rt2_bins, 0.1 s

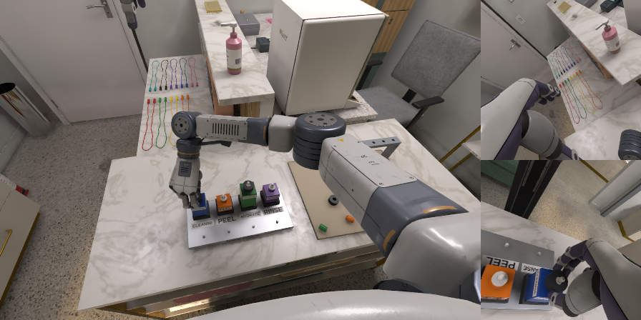R 465 51 120, 0 -1 -100, -93 36 0, 26, tips 14 26 124, 24 68 125, 6 66 125, -10 40 63, -21 40 56. L 620 82 559, 0 0 -100, -100 0 0, 96, tips 15 12 123, 21 -106 124, 4 -106 125, -13 -107 122, -28 -104 102. Base. Camera 125 -14 688, 62 -13 -77, -20 -98 0

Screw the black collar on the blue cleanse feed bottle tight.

0 128 128 128 128 128 86 228 128 131 126 127 127 127 128 127 127 128 128 127 128 128 128 128 128 128 128 128 128 0 128 128 128 128 128 128 128 128 128 128 128 128 128 128 128 128 128 128
